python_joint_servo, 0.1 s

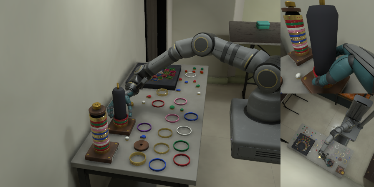R joints 27 71 17 60 55 60 -62, 608 25 64, -22 71 -67, 92 37 10, 62, tips 14 3 105, 18 75 106, 3 80 105. Torso joints 538. Base. Camera 262 980 709, 23 -85 -48, -97 -24 -4
arm.servo_j([0.467, 1.233, 0.300, 1.042, 0.963, 1.040, -1.088])
arm.gripper.move(0.062)
arm.move_thumb(0.014, 0.003, 0.105)
arm.move_index(0.018, 0.075, 0.106)
arm.move_middle(0.003, 0.080, 0.105)
torso.move(0.538)
base.move(0.000, 0.000, 0.000)

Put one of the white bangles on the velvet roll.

arm.servo_j([0.466, 1.234, 0.299, 1.039, 0.962, 1.042, -1.086])
arm.gripper.move(0.067)
arm.move_thumb(0.014, 0.000, 0.105)
arm.move_index(0.018, 0.080, 0.106)
base.move(0.000, 0.000, 0.001)
